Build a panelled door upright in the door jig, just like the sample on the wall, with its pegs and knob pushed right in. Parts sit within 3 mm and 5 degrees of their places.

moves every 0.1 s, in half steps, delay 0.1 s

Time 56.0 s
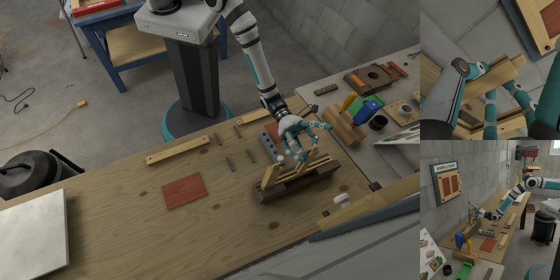C560 R568668334535500406406501465029t500482647i611464629m513521648r486521648l388464629e500590441

R497502503
R497502503
R497504503
R499506501
R500508503
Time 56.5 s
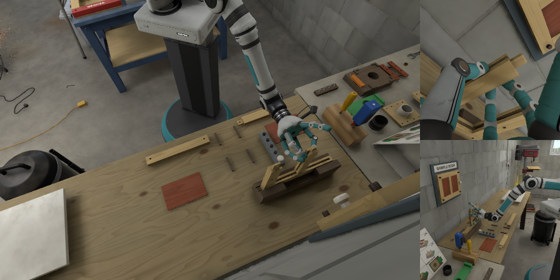C560 R568670334535500406406501465029t500482647i611464629m513521648r486521648l388464629e500591441

R500508503
R497508503
R497506503
R497502503
hold
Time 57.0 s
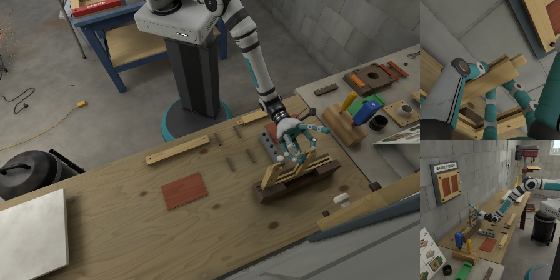C560 R568672334535500406406501465029t500483647i611464629m513521648r486521648l388464629e500593440

hold
R500502503500500503500
R501506501
R501504501
R499502501
R497502503
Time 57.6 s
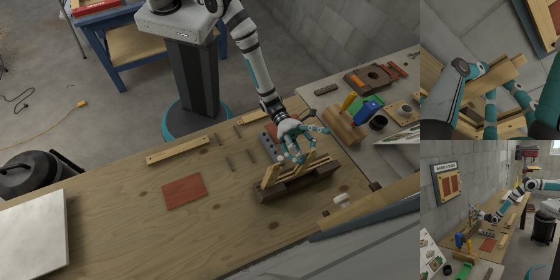C560 R568673334535500406406499465029t500483647i611464629m514521648r487521648l388464629e500595440

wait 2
Rt500492498m504505499r496505499
hold
Rt500492498
Rt500489499m505507500r495506500
Rt500495501m503504500
